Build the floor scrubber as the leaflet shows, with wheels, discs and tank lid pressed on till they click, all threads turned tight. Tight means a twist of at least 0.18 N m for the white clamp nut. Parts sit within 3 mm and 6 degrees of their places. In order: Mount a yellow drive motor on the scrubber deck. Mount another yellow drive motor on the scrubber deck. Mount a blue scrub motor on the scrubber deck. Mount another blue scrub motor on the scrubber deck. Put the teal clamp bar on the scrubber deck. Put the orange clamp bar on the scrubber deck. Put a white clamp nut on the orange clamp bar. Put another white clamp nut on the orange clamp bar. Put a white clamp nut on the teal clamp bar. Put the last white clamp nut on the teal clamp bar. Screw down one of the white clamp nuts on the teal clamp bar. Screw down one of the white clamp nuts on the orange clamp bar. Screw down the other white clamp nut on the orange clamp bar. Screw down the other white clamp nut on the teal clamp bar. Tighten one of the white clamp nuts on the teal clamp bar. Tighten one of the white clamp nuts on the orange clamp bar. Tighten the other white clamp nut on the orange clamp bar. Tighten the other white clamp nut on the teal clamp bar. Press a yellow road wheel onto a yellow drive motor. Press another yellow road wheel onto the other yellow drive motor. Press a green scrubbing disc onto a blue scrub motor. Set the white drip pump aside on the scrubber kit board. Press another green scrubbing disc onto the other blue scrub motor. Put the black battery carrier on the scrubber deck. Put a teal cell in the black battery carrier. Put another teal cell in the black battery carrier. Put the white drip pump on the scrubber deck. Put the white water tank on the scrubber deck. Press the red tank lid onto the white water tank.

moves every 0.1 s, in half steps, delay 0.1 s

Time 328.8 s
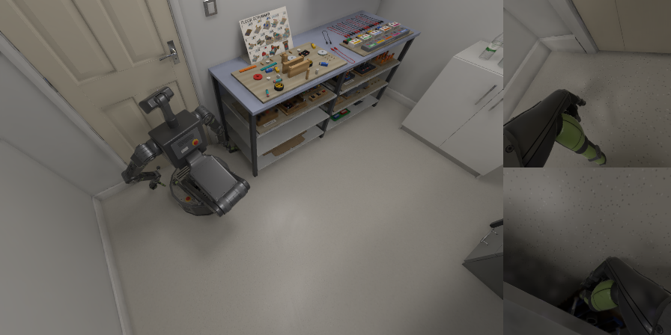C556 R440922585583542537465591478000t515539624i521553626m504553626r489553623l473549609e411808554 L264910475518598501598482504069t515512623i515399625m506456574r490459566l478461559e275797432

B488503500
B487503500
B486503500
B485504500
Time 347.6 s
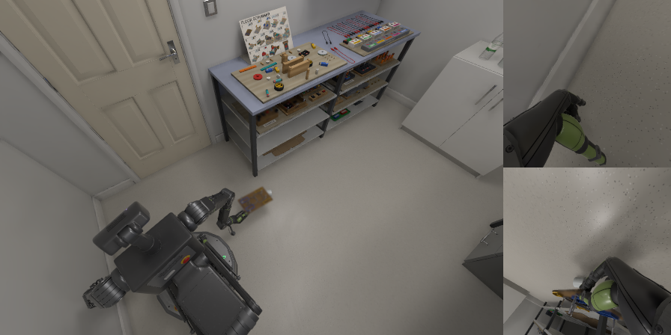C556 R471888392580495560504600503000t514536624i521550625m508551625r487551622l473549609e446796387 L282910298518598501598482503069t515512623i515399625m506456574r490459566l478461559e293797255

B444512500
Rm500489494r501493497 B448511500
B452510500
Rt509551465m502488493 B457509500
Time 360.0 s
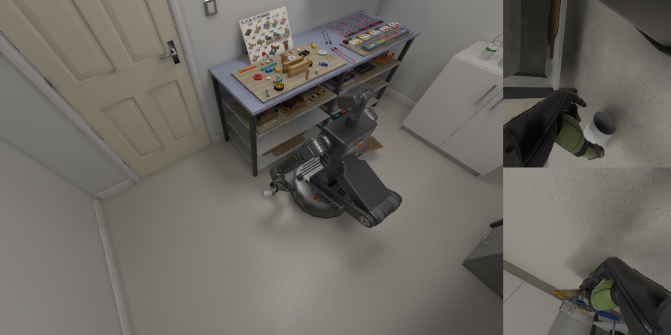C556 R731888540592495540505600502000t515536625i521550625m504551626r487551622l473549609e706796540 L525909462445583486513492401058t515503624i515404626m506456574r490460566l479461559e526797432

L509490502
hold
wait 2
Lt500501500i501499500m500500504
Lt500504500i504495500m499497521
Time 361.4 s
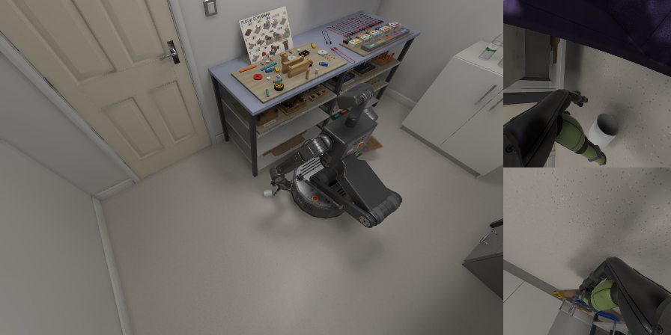C556 R731888540592495540505600502000t516536625i521550625m504551626r486550622l473549609e706796540 L527907463443581487511493401096t515512623i524395625m506395626r490460566l479461559e526797431

L480528495t500493501i500504500
L477532494i500499499
L480530495i500497498m500501500
L480528497i500496498
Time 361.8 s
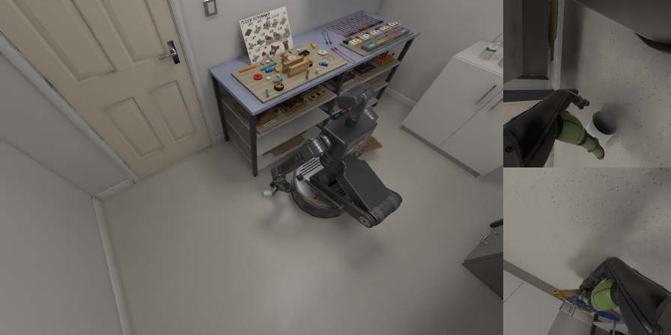C556 R731888540592495540505600502000t516536625i521550625m504551626r486550622l473549609e706796540 L523912462443581487511493401084t515504625i523405627m506404625r490460566l479461559e529799432

L482524495t500499499i500496498
L486520496i501496498
L487518498t500497500i501494498m500502500
Rt508552464r502494498 L487518498t500499500i501495498m500500501
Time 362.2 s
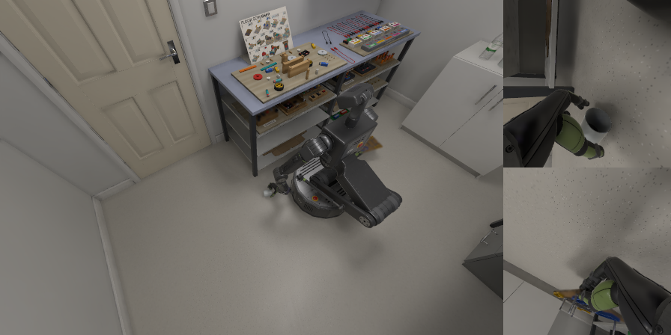C556 R731888540592495540505600502000t516536625i521550625m504551626r486550622l473549609e706796540 L519917461443581487511493401082t515502625i523405627m506405625r490460566l479461559e533802433

L489516497i500496498m500499500
L493510498t500501500i500496498m500499500
Rr502492497 Li500496498
Li500496498
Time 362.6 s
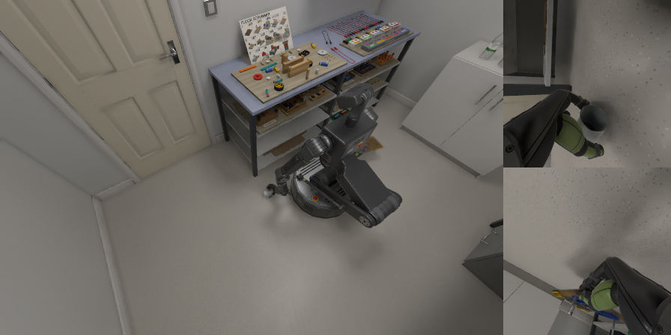C556 R731888540592495540505600502000t515536625i521550625m504551626r487551623l473549609e706796540 L517921460443581487511493401081t515501625i523405627m506405625r490460566l479461559e536805434

Li500496498
Lt500497500i500493498m500502500
Lt500496500i501495498m500505500
Lt500489500i501504498m500512500
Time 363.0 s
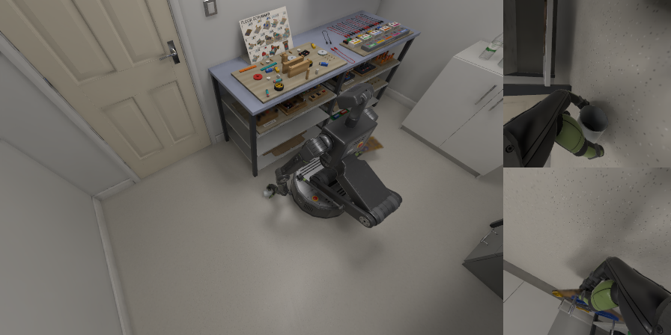C556 R731888540592495540505600502000t515536625i521550625m504551626r488551623l473549609e706796540 L517921460443581487511493401081t515501625i523404627m506405625r490460566l479461559e536805434

Lt500489500m500512500
Lt500489500i500505498m500511500
Lt500497500i500508499m500505500
Lt500502500i500512500m501500500
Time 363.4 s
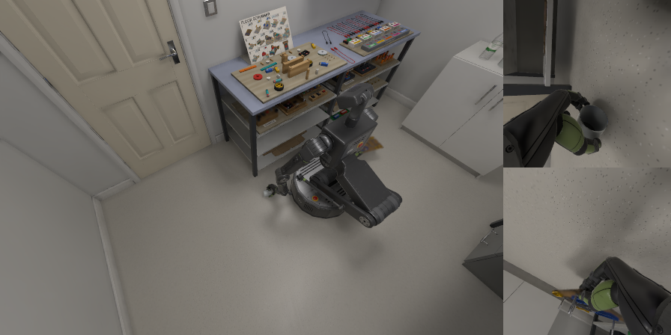C556 R731888540592495540505600502000t515536625i521550625m504551626r488551623l473549609e706796540 L517921460443581487511493401061t515489625i524409625m506418625r490460566l479461559e536805434

Lt500499500i500501500m500501500
Lt500492499i500498500m500504499r500500499l500500499
Lt500486498i499500500m499507498r500500497l500500497
Lt500485498i499504500m500509498l501500497
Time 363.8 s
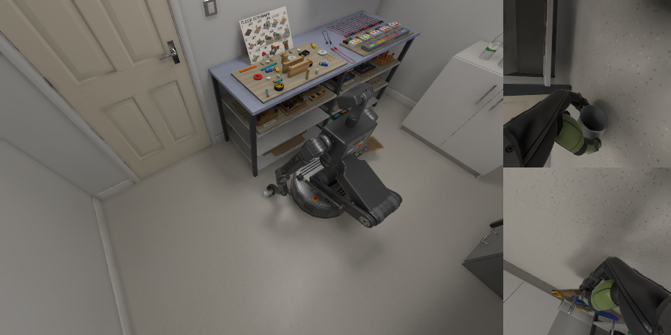C556 R731888540592495540505600502000t515536625i521550625m504551626r488551623l473549609e706796540 L517921460443581487511493401057t516489624i524414625m506419625r490460566l479461559e536805434

Lt500485499i500507500m500513498r500500497
Lm500514498r500500497l501499498
Ll500500498
Lt500484498r500500497l500500498
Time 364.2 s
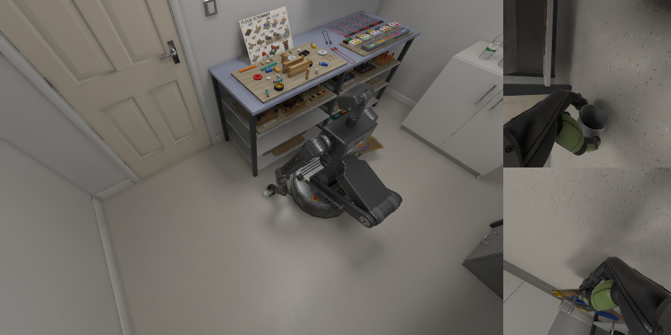C556 R731888540592495540505600502000t515536625i521550625m504551626r488551623l473549609e706796540 L517921460443581487511493401054t516487624i524417626m506419625r490460562l479460556e536805434

L500496500t500483498m500512498l500500498
L500484500r500499497l500499498
L498470501
L498460501e460470491
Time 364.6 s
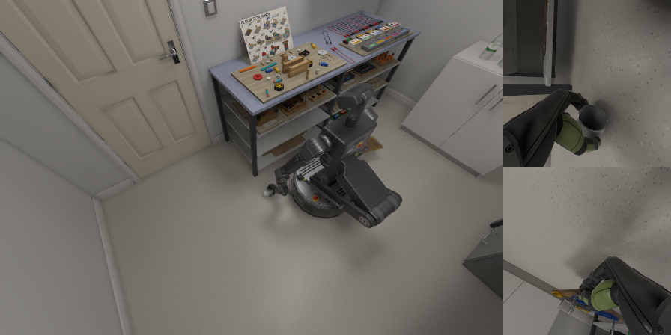C556 R731888540592495540505600502000t515536625i521550625m504551626r488551623l473549609e706796540 L517919460443581487511493401054t516487625i524418626m506420626r490460559l479460553e534804434

L500454500r499499499l500499498e457466490
L500446500e456460486
L498440501
Rr501491496 L498438501m500512497r500499499
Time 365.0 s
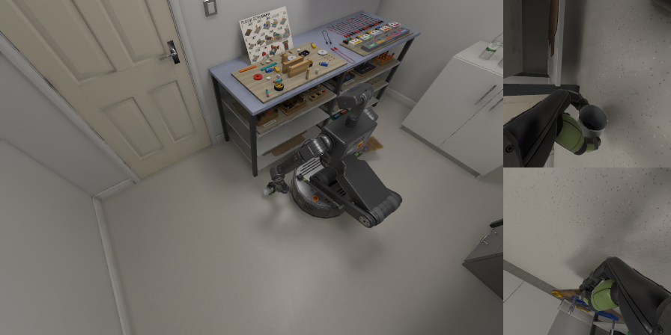C556 R731888540592495540505600502000t515536625i521550625m504551626r488551623l473549609e706796540 L517909460443581487511493401054t516487625i524418626m506420626r490459557l478458551e525796431

L498444501
L498466501
L500490500
hold
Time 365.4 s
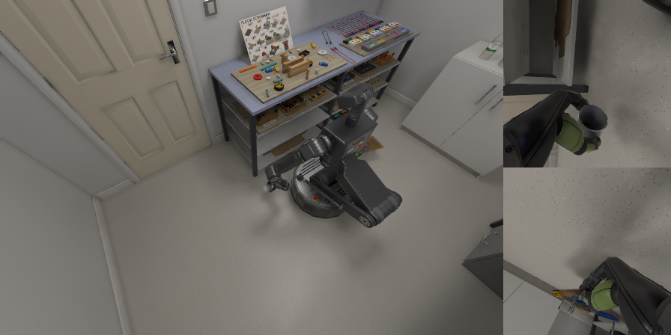C556 R731888540592495540505600502000t515536625i521550625m504551626r487550623l473549609e706796540 L517898460443581487511493401054t516487625i524418626m507420626r490458556l478458551e518788427

hold
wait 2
R500494500 L500496500
R500490500e502490501 L500490500e499492502
R500484500e500484500 L498482501e499484504
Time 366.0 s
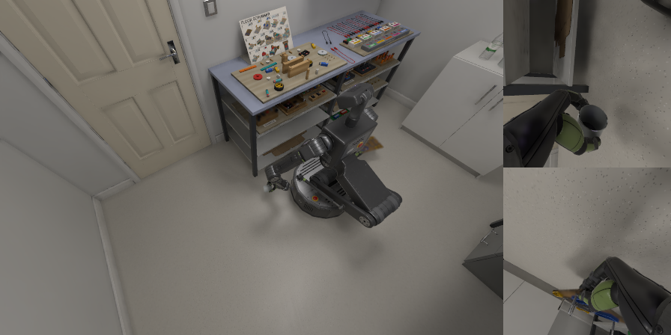C556 R731888540592495540505600502000t515536625i521550625m504551626r487550623l473549609e706796540 L517898460443581487511493401054t516487625i524418626m507420626r490458556l478458551e518788427

R500476500e498478499 L500478500e501478504
R500470500e498472499 L500472500e502472501
R498464501e499466498 L500466500e502466499
R498458501e500460500 L500460500e500460500
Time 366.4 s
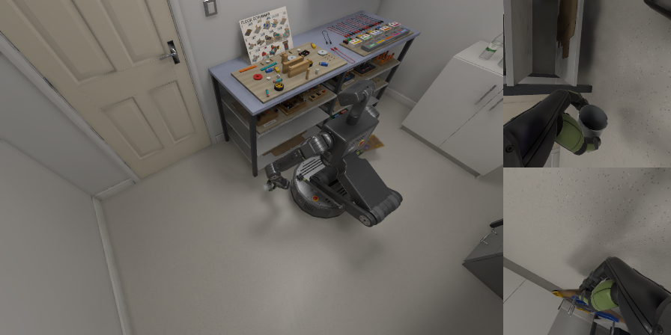C556 R731882540592495540505600502000t515536625i521550625m504551626r487550623l473549609e706791540 L517892461443581488511493401054t516487625i524418626m507420626r490458556l478458551e518783427

R500452500e502456501 L500454500e498456499
R500448500e506452505 L500448500e494452495
R501450502e505454503 L500450500e496454495
R501458502t507552464m501492496r502491495e500458500 L498458501e500460500
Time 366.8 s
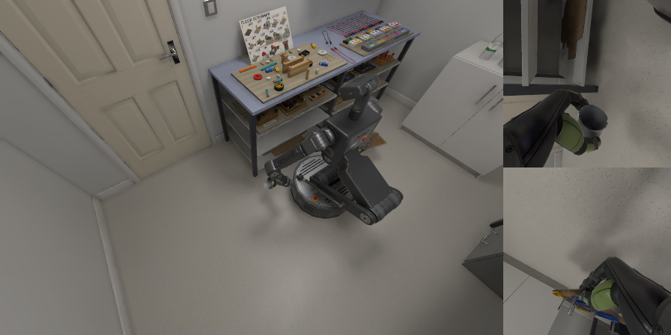C556 R731872539592495540505600502000t515536625i521550625m504551626r487550623l473549609e707781541 L517882460443581487511493401054t516487625i524418626m507420626r490458556l478458551e517773427

R500458500e500460500 L500460500e500460500
R500460500e498462501 L501462502e500462500
R501458502e500460500 L498460501e500462500
R500460500e498462499 L500462500e502462501
